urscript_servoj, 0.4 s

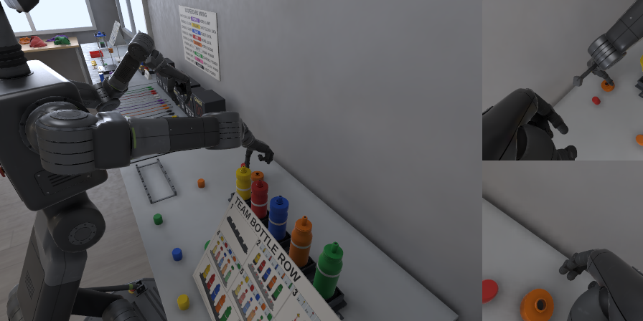R joints 77 9 -111 52 52 -53 84, 641 -100 82, -1 0 -100, 95 -30 0, 80, tips 15 -1 124, 24 94 125, 7 94 125, -10 40 66, -22 39 59. L joints 57 31 -36 118 51 -102 32, 452 118 351, 0 0 -100, -91 42 0, 8, tips 15 -30 125, 15 -63 126, 6 -43 75, -10 -40 66, -22 -39 59. Torso joints 389. Base. Camera -64 -742 732, 57 60 -56, 72 -69 -1
servoj([1.3458, 0.1651, -1.9387, 0.9110, 0.9125, -0.9196, 1.4679]) # right
rq_move(42) # right
set_thumb([0.015, -0.001, 0.124]) # right
set_index([0.024, 0.094, 0.125]) # right
set_middle([0.007, 0.094, 0.125]) # right
set_ring([-0.010, 0.040, 0.066]) # right
set_little([-0.022, 0.039, 0.059]) # right
servoj([0.9936, 0.5342, -0.6307, 2.0650, 0.8971, -1.7882, 0.5498]) # left
rq_move(234) # left
set_thumb([0.015, -0.030, 0.125]) # left
set_index([0.015, -0.063, 0.126]) # left
set_middle([0.006, -0.043, 0.075]) # left
set_ring([-0.010, -0.040, 0.066]) # left
set_little([-0.022, -0.039, 0.059]) # left
set_torso([0.389])
set_base([0.000, 0.000, 0.0000])

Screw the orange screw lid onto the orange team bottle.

servoj([1.3332, 0.1619, -1.9399, 0.8952, 0.9000, -0.8898, 1.4509]) # right
set_little([-0.021, 0.038, 0.059]) # right
set_index([0.016, -0.063, 0.126]) # left
set_middle([0.006, -0.043, 0.074]) # left
set_little([-0.021, -0.039, 0.060]) # left
